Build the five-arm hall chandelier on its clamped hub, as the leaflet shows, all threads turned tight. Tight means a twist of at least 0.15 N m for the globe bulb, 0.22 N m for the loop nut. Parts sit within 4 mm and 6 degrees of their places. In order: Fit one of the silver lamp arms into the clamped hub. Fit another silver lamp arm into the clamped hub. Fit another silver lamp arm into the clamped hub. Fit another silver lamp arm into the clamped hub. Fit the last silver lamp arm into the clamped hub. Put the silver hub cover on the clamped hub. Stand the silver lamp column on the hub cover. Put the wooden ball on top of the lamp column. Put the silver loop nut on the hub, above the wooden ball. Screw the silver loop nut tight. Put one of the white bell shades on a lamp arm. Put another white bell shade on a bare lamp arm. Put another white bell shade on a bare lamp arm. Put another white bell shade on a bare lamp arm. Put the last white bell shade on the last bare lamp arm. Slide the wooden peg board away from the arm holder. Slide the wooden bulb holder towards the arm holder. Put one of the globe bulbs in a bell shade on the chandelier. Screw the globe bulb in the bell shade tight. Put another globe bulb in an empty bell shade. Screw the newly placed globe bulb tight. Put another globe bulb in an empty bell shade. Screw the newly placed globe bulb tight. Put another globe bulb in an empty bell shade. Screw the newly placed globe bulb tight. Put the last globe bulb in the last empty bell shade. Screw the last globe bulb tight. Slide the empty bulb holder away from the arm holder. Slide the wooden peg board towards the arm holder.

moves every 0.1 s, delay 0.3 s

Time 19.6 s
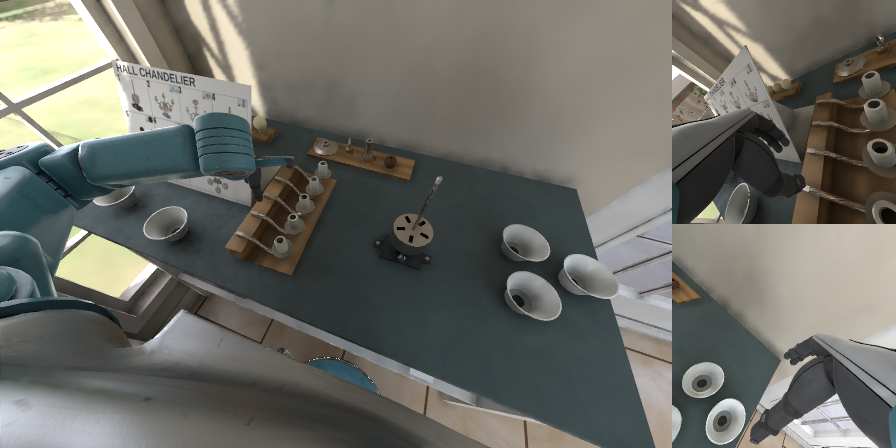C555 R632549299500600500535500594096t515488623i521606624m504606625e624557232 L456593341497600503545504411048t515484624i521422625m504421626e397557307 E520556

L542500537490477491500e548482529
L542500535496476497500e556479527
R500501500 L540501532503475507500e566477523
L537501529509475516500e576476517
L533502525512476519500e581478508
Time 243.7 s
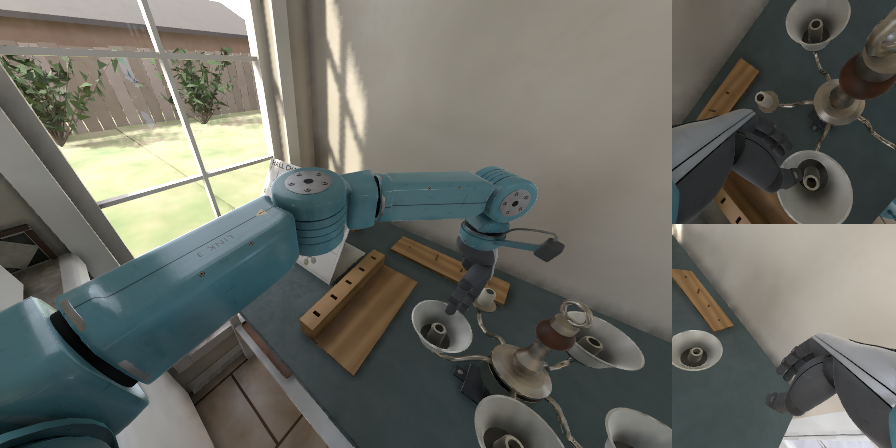C534 R640556275500600500548500588030t515524625i521569625m504569625e624528184 L556588314453578458439437452030t515476624i522431626m505430625e492537313 E528534

L457503537500472500500
L449510543499467500500e442502527
L447510543499466500500e442501521
L447510542499465501500e444503515
L447510542500465501500e447505510
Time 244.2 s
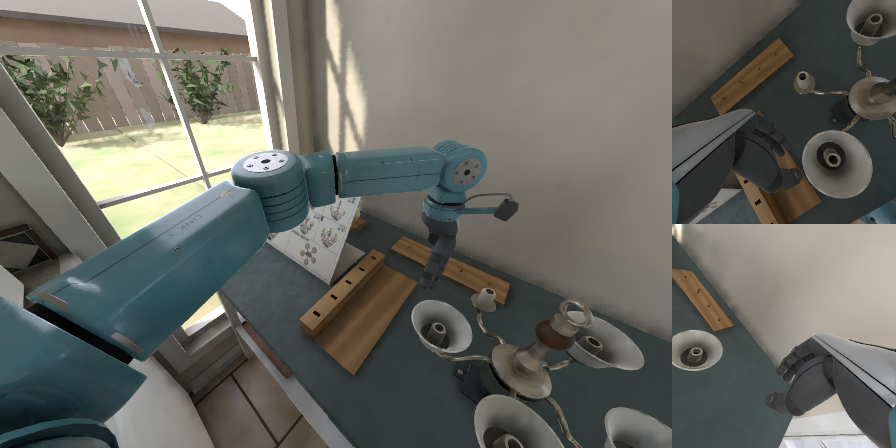C534 R640556275500600500548500588030t515524625i521569625m504569625e624528184 L540586328472578444461437433030t515476624i522431626m505430625e472535324 E528534

L447511541500466501500e448506505
L446510540500466500500e451505502
L445511537499465500500e452506498
L444511535499465501500e455505495
L443511532500465501500e456504492
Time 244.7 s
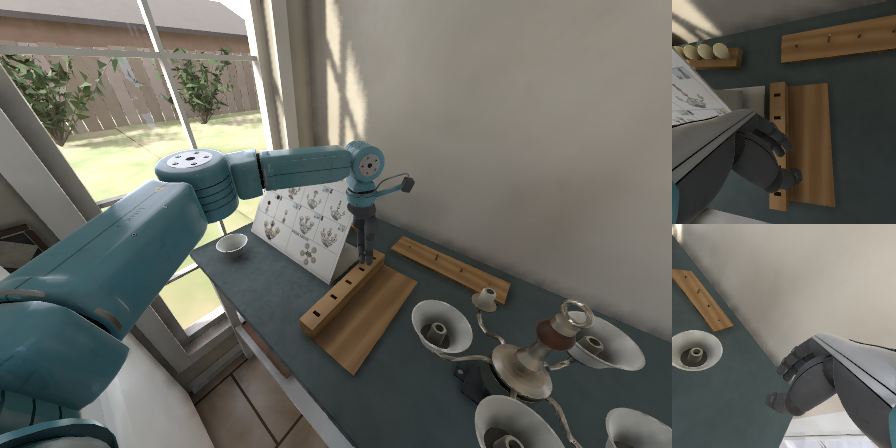C534 R640556275500600500548500588030t515524625i521569625m504569625e624528184 L513591350511577437508436423030t515476624i522431626m505430625e443537329 E528534

L442510529500465501500e458504490
L441510526500466501500e459504487
L440511524500466501500e463505487
L439511521500465501500e465504485
L439510519499465500500
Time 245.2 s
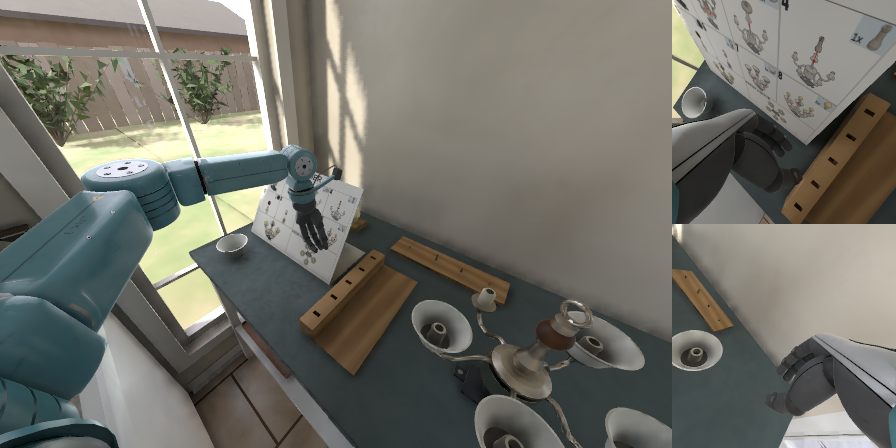C534 R640556275500600500548500588030t515524625i521569625m504569625e624528184 L484597367547577456553436445030t515476624i522431626m505430625e420540325 E528534

L438510516499465500500
L438511514500465501500
L438511511500466501500
L437510509500466501500
L437510509500465501500
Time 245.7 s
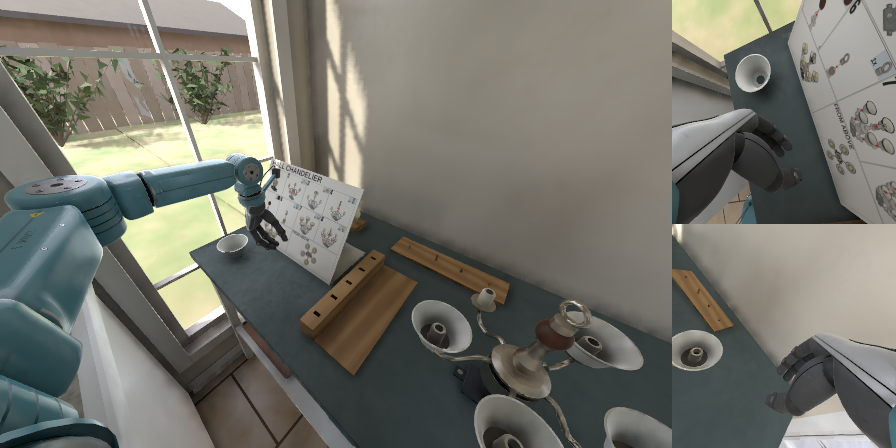C534 R640557276500600500548500588030t515524625i521569625m504569625e624528184 L449603379564577496576436493030t515476624i522431626m505430625e403543317 E528534

L438510509500466501500
L439510509500466500500
L441511509499466500500
L448513508499470501500
L459515507500477501500
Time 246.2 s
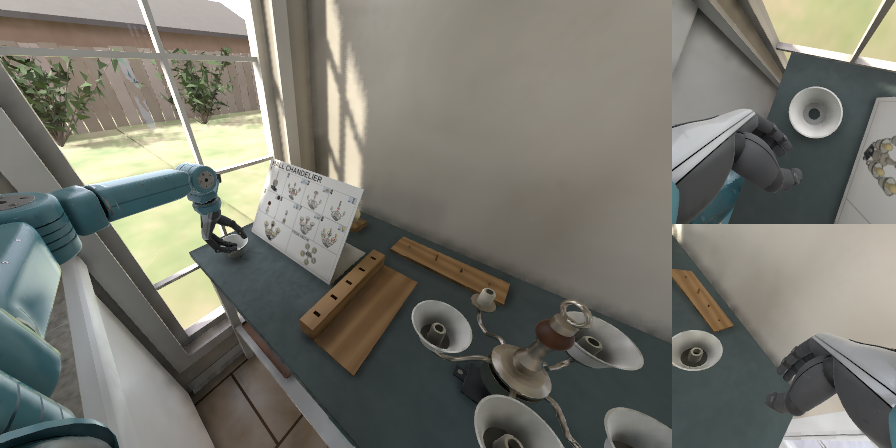C534 R640557276500600500548500588030t515524625i521569625m504569625e624528184 L416609386554577534566436540030t515476624i522431626m505430625e394545309 E528534

L476519504500487501500e504502504
L492521501500495500500
L499513501
hold
hold
